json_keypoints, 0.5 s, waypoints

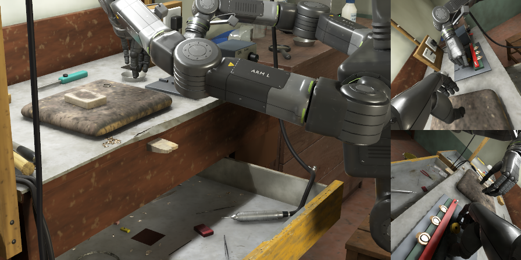R 598 -147 934, 0 0 -100, 11 99 0, 19, tips 17 23 107, 17 70 108, 7 44 74, -10 40 66, -21 39 59. L 650 29 1008, 0 0 -100, -20 98 0, 39, tips 15 -20 124, 21 -74 126, 4 -75 125, -13 -75 122, -28 -76 110. Base. Camera -160 1397 1458, 40 -84 -36, -90 -44 2
{"right": {"points": [598.6, -147.3, 1053.6, 596.2, -166.6, 933.6, 600.4, -127.7, 933.7], "thumb": [17.1, 23.1, 106.6], "index": [17.2, 70.5, 108.0], "middle": [6.6, 43.8, 73.9], "ring": [-10.0, 40.1, 66.1], "little": [-21.1, 39.3, 59.5]}, "left": {"points": [650.9, 28.7, 1127.9, 644.6, 57.9, 1008.0, 656.2, -0.4, 1007.9], "thumb": [15.4, -19.8, 124.5], "index": [21.2, -74.0, 125.6], "middle": [4.3, -74.5, 125.5], "ring": [-12.6, -75.1, 121.7], "little": [-27.6, -76.2, 109.7]}, "base": [0.0, 0.0, 0.000]}

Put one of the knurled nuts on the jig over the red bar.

{"right": {"points": [598.2, -147.1, 1051.6, 596.6, -162.9, 931.7, 600.0, -131.4, 931.6], "thumb": [17.1, 28.2, 106.3], "index": [17.1, 65.4, 107.8], "middle": [6.6, 43.6, 73.3], "ring": [-10.1, 40.4, 65.7], "little": [-21.6, 39.3, 58.7]}, "left": {"points": [650.7, 29.0, 1128.0, 644.4, 58.2, 1008.0, 656.1, -0.1, 1008.0], "thumb": [15.5, -20.0, 124.5], "index": [21.2, -73.8, 125.6], "middle": [4.4, -73.8, 125.4], "ring": [-12.6, -75.2, 121.6], "little": [-27.6, -76.3, 109.7]}}
